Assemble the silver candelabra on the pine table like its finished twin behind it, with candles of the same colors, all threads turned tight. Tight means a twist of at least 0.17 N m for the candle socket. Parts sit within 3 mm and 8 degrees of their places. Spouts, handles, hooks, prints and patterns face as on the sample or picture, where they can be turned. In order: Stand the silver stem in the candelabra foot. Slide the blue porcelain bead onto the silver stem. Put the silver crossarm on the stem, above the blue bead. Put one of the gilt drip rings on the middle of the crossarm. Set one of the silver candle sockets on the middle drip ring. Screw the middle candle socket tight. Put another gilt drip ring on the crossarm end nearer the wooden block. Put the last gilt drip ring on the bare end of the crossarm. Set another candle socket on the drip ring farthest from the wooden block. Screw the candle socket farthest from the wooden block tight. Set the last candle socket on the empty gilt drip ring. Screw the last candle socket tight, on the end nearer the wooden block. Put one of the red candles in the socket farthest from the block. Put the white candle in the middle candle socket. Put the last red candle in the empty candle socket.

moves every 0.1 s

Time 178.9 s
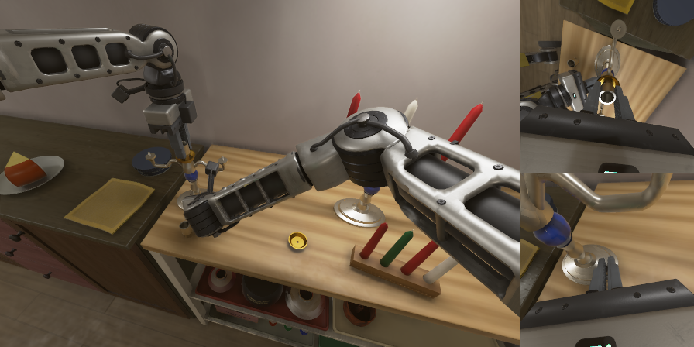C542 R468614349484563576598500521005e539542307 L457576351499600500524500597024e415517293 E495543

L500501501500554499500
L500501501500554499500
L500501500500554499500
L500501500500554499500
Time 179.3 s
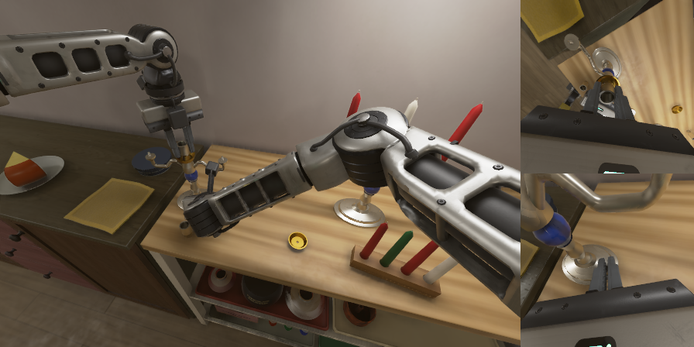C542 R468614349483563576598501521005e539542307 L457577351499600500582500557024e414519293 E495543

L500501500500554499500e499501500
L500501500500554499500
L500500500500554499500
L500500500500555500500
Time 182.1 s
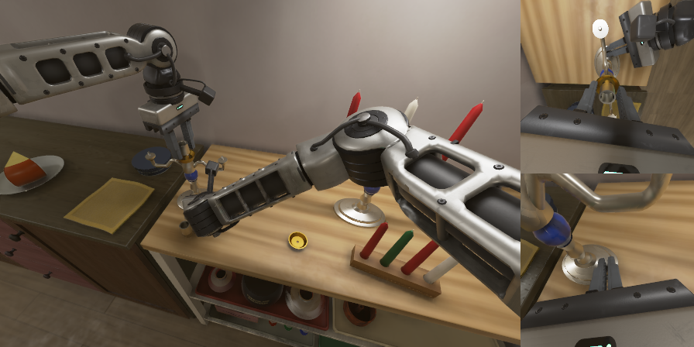C542 R468614349483563576598501521005e539542307 L457576351500600500467500405036e414522293 E495543

L499501501500446500500
L499501500500446501500
L499500500500446500500e500495500
L500500501500446500500
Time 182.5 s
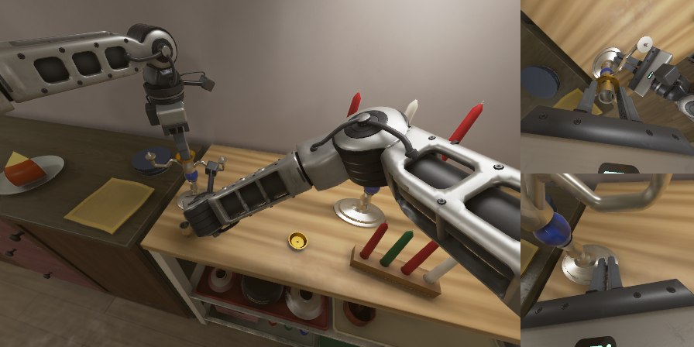C542 R468614349483563576598500521005e539542307 L457576350500600500547500412036e414521293 E495543

L500501501500446500500
L500501501500446500500
L500501501500446500500
L500501501500446500500
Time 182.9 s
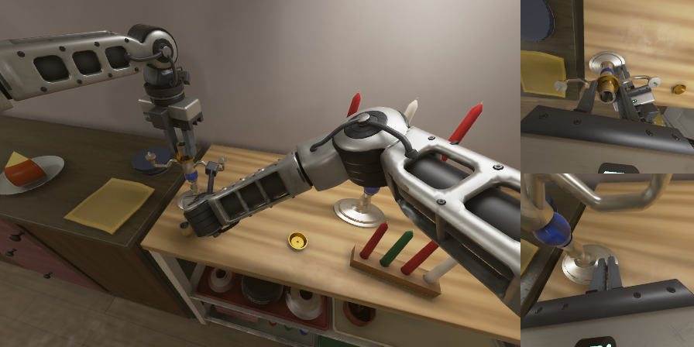C542 R468614349483563576598501521005e539542307 L457576350500600500593500464036e414520293 E495543

L499501501499446500500e501495499
L499500501499446500500
L500500501500446500500
L500501501500446500500
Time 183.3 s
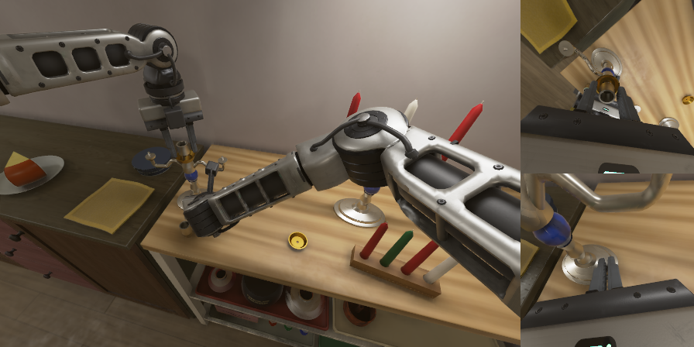C542 R468614349483563576598501521005e539542307 L457576351500600500585500553036e414519293 E495543

L499501501500446500500
L499501501500446500500
L500501500500446500500
L500501500500446500500e502493500
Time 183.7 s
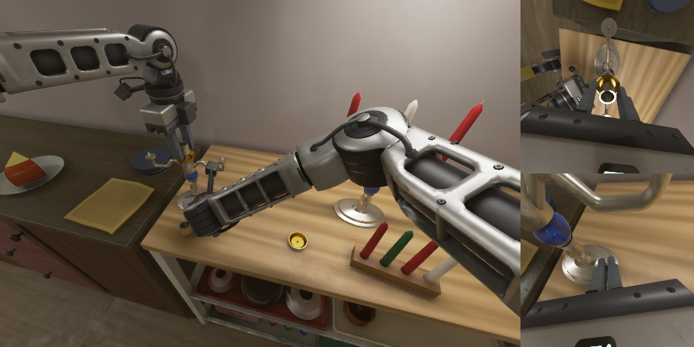C542 R468614349484563576598500521005e539542307 L457576350500600500519500598036e414517293 E495543

L500500501500446500500
L500500501499446500500
L499501501499450500500
L499501501500469500500
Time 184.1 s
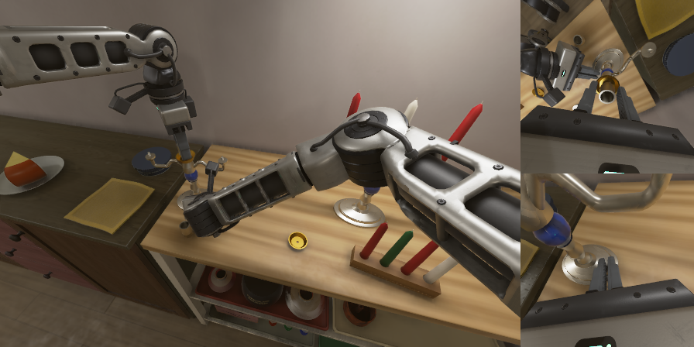C542 R468614349483563576598501521005e539542307 L457576351500600500447500585036e415515293 E495543

L500501501500489500500
hold
hold
R500508500 L500501500500522500464
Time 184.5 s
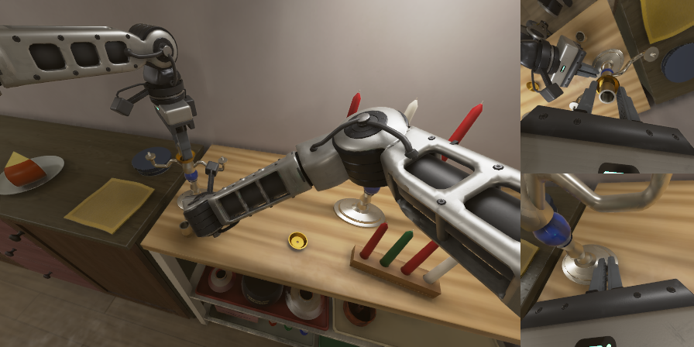C542 R468614349483563576598501521005e539542307 L457576351500600500447500585036e415515293 E495543

R500509500 L500501501500544500500
R500510500 L499501501500552499500
R500511500 L500501500500553499500
L500501501500553500500
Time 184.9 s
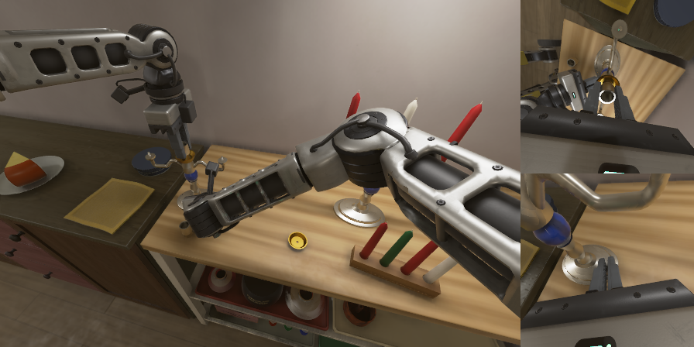C542 R468614349483563576598501521005e539542307 L457576351500600500522500597024e415517293 E495543

L500501501500552499500
L500501501500552499500
L500501501500552500500e499500499
L500501501500553500500
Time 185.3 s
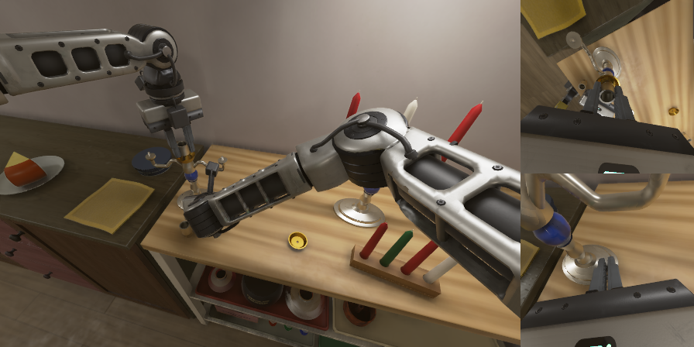C542 R468614349483563576598501521005e539542308 L457576351500600500585500553024e414518293 E495543

L500501501500553500500
L500501501500552500500
L500501501500552500500
L500501501500553500500
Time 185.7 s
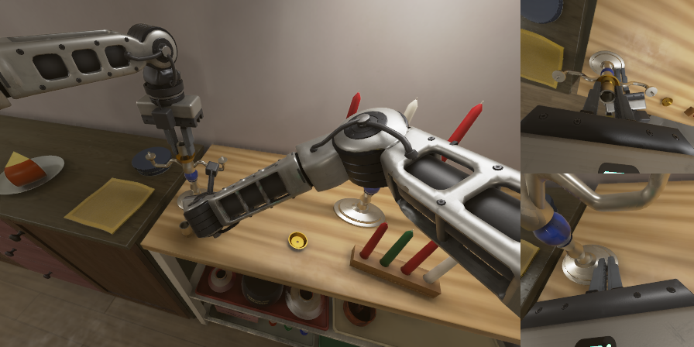C542 R468614349483563576598501521005e539542308 L457576351500600500599500486024e414520293 E495543

L500501501500553500500
L500501501500553500500
L500501501500550500500
R500501501500500500500 L500501501500489500500
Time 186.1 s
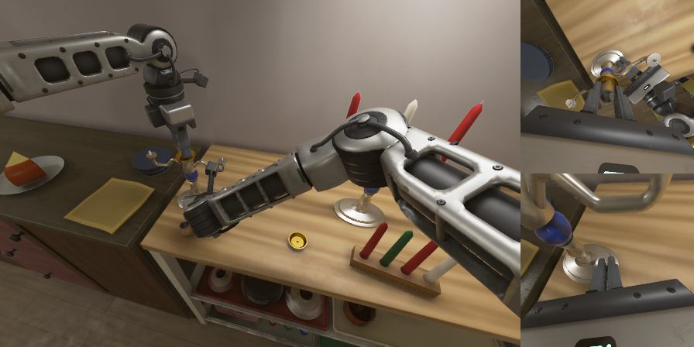C542 R468614349483563576598501521005e539542307 L457576351500600500563500423024e414521293 E495543

hold
hold
hold
hold
R499506500
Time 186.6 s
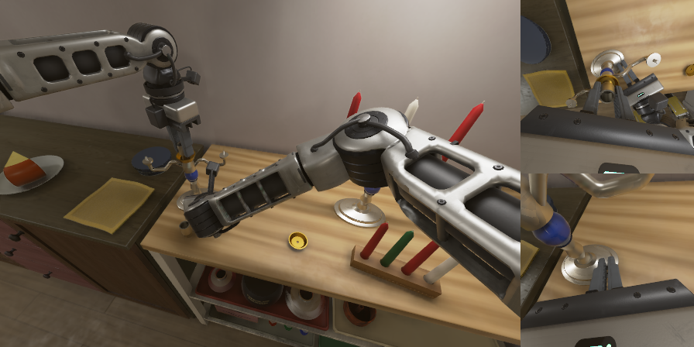C543 R469614349483563576598501521005e540542307 L458576350500600500580500440024e414521293 E495543

R499510500 L499501500500500500500
R500511500 L499501500500508500500
R500512499 L499501500500515500500
R500512500 L499501500500512500500
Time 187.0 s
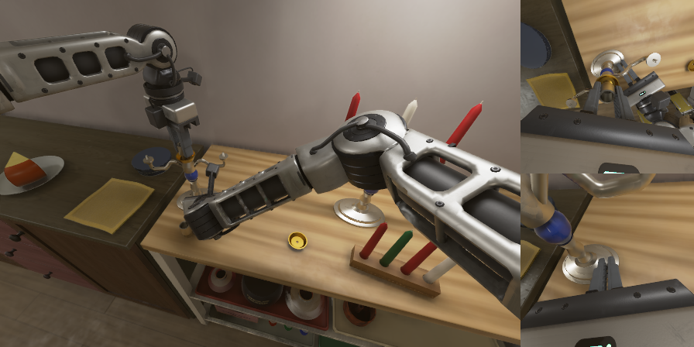C542 R468614349483561577598502521005e539543307 L457576351500600501575500434024e414521293 E495543

L499501500499506500500
hold
hold
L499501501500500500500
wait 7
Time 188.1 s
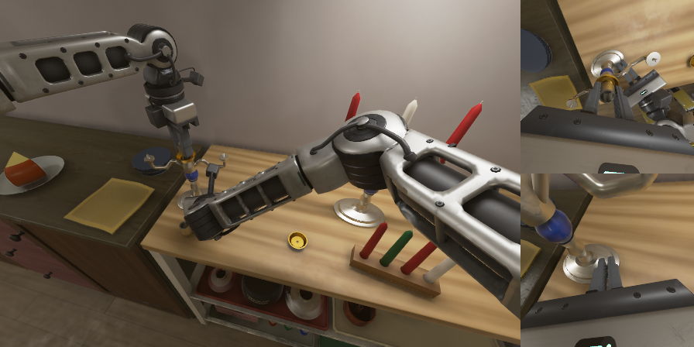C542 R468614349482561577598502521005e539543307 L457576351500600501573500432024e414521294 E495543

L499501501500500500512
hold
L499503501
R501507499
